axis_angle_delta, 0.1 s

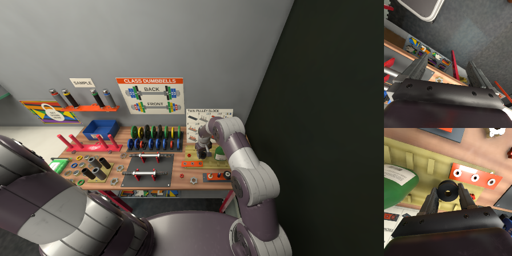R 506 -72 816, 1 0 -100, -43 90 0, 47. L 166 402 902, 0 -1 -100, -42 91 0, 94. Base. Camera 24 1 1541, 71 0 -70, 0 -100 0

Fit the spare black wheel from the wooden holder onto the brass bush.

right position: -2.3 -0.7 1.1; rotation: 0.00 0.01 1.00 9.0; gripper: 3.7
left position: 0.0 0.0 0.0; rotation: 0.55 -0.84 -0.03 0.1
base: 0.0 0.0 0.0
